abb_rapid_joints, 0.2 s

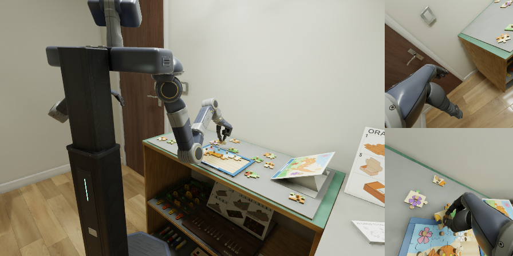R joints 53 22 -47 107 -4 -93 33, 466 -340 81, -4 1 -100, 78 -62 -4, 0, tips 15 37 124, 16 59 125, 6 44 66, -10 40 58, -21 40 53. L joints -88 -54 123 103 77 -91 -29, 401 409 193, 3 -2 -100, -91 42 -4, 96, tips 15 12 123, 21 -106 124, 4 -106 125, -13 -107 122, -28 -104 102. Torso joints 635. Base. Camera -618 -635 518, 86 39 -32, 42 -91 4
T_ROB_R: MoveAbsJ [53.3,21.5,-46.8,107.4,-3.6,-93.0,32.7], vmax, fine, tool0;
T_ROB_R: g_MoveTo 0.0;
T_ROB_R: Set_thumb [15.1,37.5,124.1];
T_ROB_R: Set_index [16.5,58.5,125.1];
T_ROB_R: Set_middle [6.1,44.2,66.4];
T_ROB_R: Set_ring [-9.6,40.0,58.5];
T_ROB_R: Set_little [-21.3,40.1,53.0];
T_ROB_L: MoveAbsJ [-88.0,-53.6,122.8,103.3,76.6,-90.6,-28.9], vmax, fine, tool0;
T_ROB_L: g_MoveTo 96.0;
T_ROB_L: Set_thumb [15.0,12.0,123.1];
T_ROB_L: Set_index [21.1,-105.7,124.2];
T_ROB_L: Set_middle [4.0,-106.2,125.3];
T_ROB_L: Set_ring [-12.5,-106.9,121.5];
T_ROB_L: Set_little [-28.2,-104.4,102.2];
Set_torso [635.1];
Set_base [0.0,0.0,0.0];

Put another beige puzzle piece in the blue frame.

T_ROB_R: MoveAbsJ [59.4,17.4,-43.7,109.8,-7.5,-91.7,31.3], vmax, fine, tool0;
T_ROB_R: g_MoveTo 0.2;
T_ROB_R: Set_thumb [17.1,55.1,117.3];
T_ROB_R: Set_index [18.5,43.0,118.6];
T_ROB_R: Set_middle [6.1,44.2,63.4];
T_ROB_R: Set_ring [-9.7,40.9,56.8];
T_ROB_R: Set_little [-21.3,41.1,51.0];
T_ROB_L: MoveAbsJ [-88.1,-53.6,122.8,103.2,76.5,-90.6,-28.9], vmax, fine, tool0;
Set_base [-0.1,0.0,0.0];
